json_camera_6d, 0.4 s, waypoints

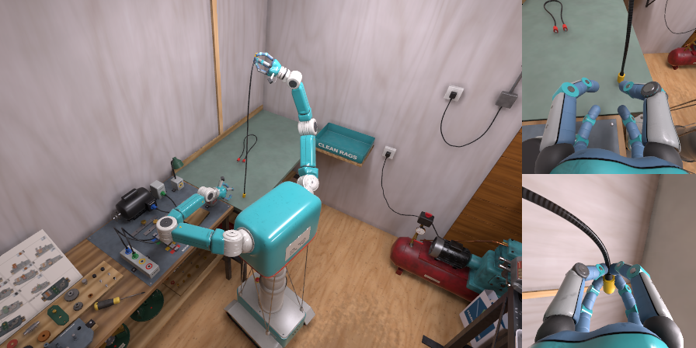R -23 -564 1464, -89 -44 -13, 46 -86 -23, 14, tips 0 -10 122, 9 0 122, 0 17 123, -18 0 124. L -193 103 1784, 49 -2 87, 81 -36 -46, 42, tips 0 28 123, 28 0 123, 0 -28 123, -28 0 123. Base. Camera 2226, 4 -76 -65
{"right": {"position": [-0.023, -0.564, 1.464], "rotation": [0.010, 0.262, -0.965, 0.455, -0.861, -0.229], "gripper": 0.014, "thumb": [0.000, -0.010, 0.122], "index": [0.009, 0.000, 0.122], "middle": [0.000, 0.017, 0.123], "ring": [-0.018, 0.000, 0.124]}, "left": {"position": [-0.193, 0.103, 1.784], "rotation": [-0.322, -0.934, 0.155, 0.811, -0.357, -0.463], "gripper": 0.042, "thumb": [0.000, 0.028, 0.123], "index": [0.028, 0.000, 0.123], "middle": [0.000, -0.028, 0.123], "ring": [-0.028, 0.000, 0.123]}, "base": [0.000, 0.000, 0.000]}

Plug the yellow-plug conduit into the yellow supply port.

{"right": {"position": [-0.019, -0.565, 1.468], "rotation": [0.010, 0.261, -0.965, 0.455, -0.861, -0.228], "gripper": 0.000, "thumb": [0.000, 0.013, 0.106], "index": [-0.020, 0.000, 0.097], "middle": [0.000, -0.019, 0.098], "ring": [0.019, 0.000, 0.098]}, "left": {"position": [-0.193, 0.103, 1.784], "rotation": [-0.322, -0.934, 0.155, 0.811, -0.357, -0.464], "gripper": 0.042, "thumb": [0.000, 0.028, 0.123], "index": [0.028, 0.000, 0.123], "middle": [0.000, -0.028, 0.123], "ring": [-0.028, 0.000, 0.123]}, "base": [0.000, 0.000, 0.000]}
